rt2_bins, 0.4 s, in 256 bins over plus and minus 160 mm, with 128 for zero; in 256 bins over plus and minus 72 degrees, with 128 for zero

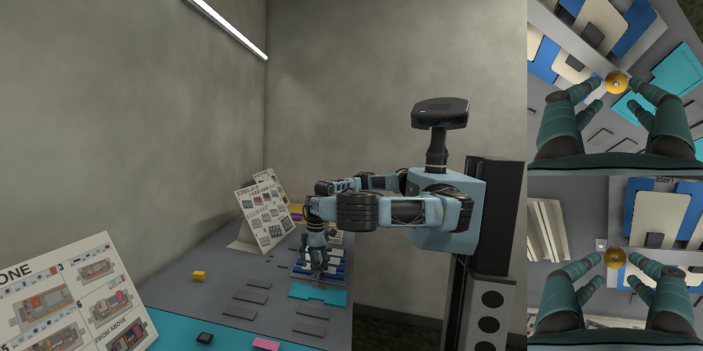R 425 -199 62, -1 0 -100, -5 100 0, 36, tips 18 -26 131, 19 26 131, -19 26 131, -19 -25 131. L 430 103 60, 0 0 -100, -63 78 0, 36, tips 19 26 131, 19 -27 132, -19 -26 131, -19 26 131. Base. Camera 336 1069 521, 28 -95 -15, -96 -28 2

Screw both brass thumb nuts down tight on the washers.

0 120 137 128 128 128 214 173 128 128 128 128 128 128 128 128 128 128 128 128 115 130 129 128 128 214 172 128 128 128 128 128 128 128 128 128 128 128 128 128 128 128
